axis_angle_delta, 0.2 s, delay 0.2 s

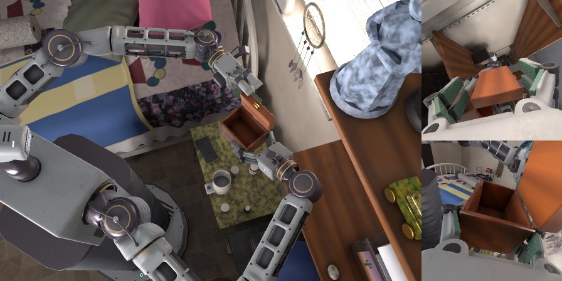R 412 -439 87, 36 87 -33, 93 -38 0, 85. L 495 -413 174, -39 -92 0, -13 6 99, 106. Camera 48 -544 1013, 31 20 -93, 48 -88 -3

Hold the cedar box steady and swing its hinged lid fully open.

right position: -0.1 -0.3 0.0; rotation: 0.29 -0.04 -0.96 0.5; gripper: 6.0
left position: 1.4 2.9 0.0; rotation: 0.50 0.60 0.63 0.8
